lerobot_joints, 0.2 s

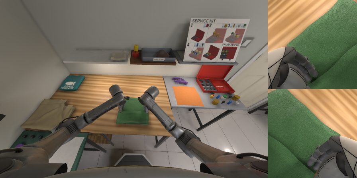R joints 20 13 -35 103 18 -105 42, 505 -107 42, -50 -1 -87, 87 2 -50, 30, tips 15 27 135, 25 74 136, 6 74 135, -11 74 132. L joints 29 25 -48 104 33 -97 51, 516 107 42, -50 6 -87, -86 10 50, 30, tips 15 -28 134, 25 -74 135, 6 -74 135, -11 -74 131. Torso joints 821. Base. Head 0 48. Camera 134 0 737, 67 0 -75, 0 -100 0
{"right_j1.pos": 20.0, "right_j2.pos": 12.5, "right_j3.pos": -34.8, "right_j4.pos": 102.9, "right_j5.pos": 17.9, "right_j6.pos": -104.8, "right_j7.pos": 42.3, "right_grip.pos": 29, "right_thumb_x.pos": 14.7, "right_thumb_y.pos": 27.4, "right_thumb_z.pos": 134.6, "right_index_x.pos": 24.9, "right_index_y.pos": 73.8, "right_index_z.pos": 135.5, "right_middle_x.pos": 6.5, "right_middle_y.pos": 74.1, "right_middle_z.pos": 135.2, "right_ring_x.pos": -11.3, "right_ring_y.pos": 73.9, "right_ring_z.pos": 131.6, "left_j1.pos": 28.6, "left_j2.pos": 24.6, "left_j3.pos": -48.0, "left_j4.pos": 103.9, "left_j5.pos": 32.7, "left_j6.pos": -96.9, "left_j7.pos": 51.5, "left_grip.pos": 29, "left_thumb_x.pos": 14.8, "left_thumb_y.pos": -27.5, "left_thumb_z.pos": 134.3, "left_index_x.pos": 25.1, "left_index_y.pos": -73.6, "left_index_z.pos": 135.4, "left_middle_x.pos": 6.2, "left_middle_y.pos": -73.9, "left_middle_z.pos": 135.2, "left_ring_x.pos": -11.4, "left_ring_y.pos": -74.5, "left_ring_z.pos": 131.1, "t1.pos": 820.7, "forward.pos": 0.0, "left.pos": 0.0, "turn_left.pos": 0.0, "pan.pos": -0.1, "tilt.pos": 48.1}

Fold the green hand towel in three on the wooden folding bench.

{"right_j1.pos": 20.8, "right_j2.pos": 12.5, "right_j3.pos": -34.3, "right_j4.pos": 102.6, "right_j5.pos": 18.4, "right_j6.pos": -105.2, "right_j7.pos": 42.1, "right_grip.pos": 30, "right_thumb_x.pos": 15.0, "right_thumb_y.pos": 26.7, "right_thumb_z.pos": 134.6, "right_index_x.pos": 24.6, "right_index_y.pos": 74.1, "right_index_z.pos": 135.4, "right_middle_x.pos": 6.4, "right_middle_y.pos": 74.1, "right_middle_z.pos": 135.2, "right_ring_x.pos": -11.3, "right_ring_y.pos": 74.0, "right_ring_z.pos": 131.6, "left_j1.pos": 29.4, "left_j2.pos": 24.6, "left_j3.pos": -47.6, "left_j4.pos": 103.5, "left_j5.pos": 33.2, "left_j6.pos": -97.2, "left_j7.pos": 51.3, "left_grip.pos": 29, "left_thumb_x.pos": 14.6, "left_thumb_y.pos": -27.3, "left_thumb_z.pos": 134.1, "left_index_x.pos": 25.3, "left_index_y.pos": -74.4, "left_index_z.pos": 135.6, "left_middle_x.pos": 6.2, "left_middle_y.pos": -73.8, "left_middle_z.pos": 135.3, "left_ring_x.pos": -11.3, "left_ring_y.pos": -74.7, "left_ring_z.pos": 131.1, "t1.pos": 820.7, "forward.pos": 0.0, "left.pos": 0.0, "turn_left.pos": 0.0, "pan.pos": 0.0, "tilt.pos": 48.0}
